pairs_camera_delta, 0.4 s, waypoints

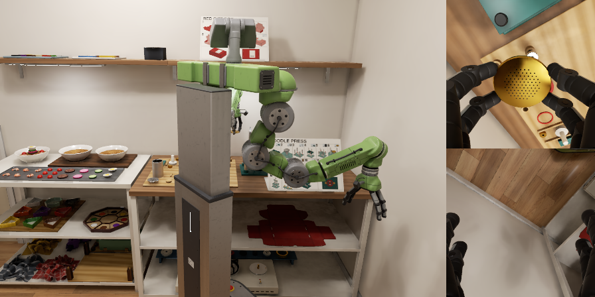R 563 240 1242, -2 95 30, -59 -25 77, 126, tips 18 -74 147, 18 74 147, -18 74 147, -18 -74 147. L 71 -113 1989, -2 96 29, -49 25 -83, 51, tips 19 35 146, 18 -32 146, -18 -30 146, -18 33 146. Base. Camera 1522, 1 -95 -30

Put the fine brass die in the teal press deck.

R: position x=+0 y=+0 z=+0 rotation rx=+0.0 ry=+0.0 rz=+0.1 | L: position x=+131 y=-40 z=-1 rotation rx=+0.5 ry=-0.4 rz=-0.5 grip=-15 thumb thumb_x=+0 thumb_y=-13 thumb_z=-3 index index_x=+0 index_y=+22 index_z=-6 middle middle_x=+0 middle_y=+19 middle_z=-5 ring ring_x=+0 ring_y=-22 ring_z=-5 | base forward=+0 left=+0 turn_left=+0.0
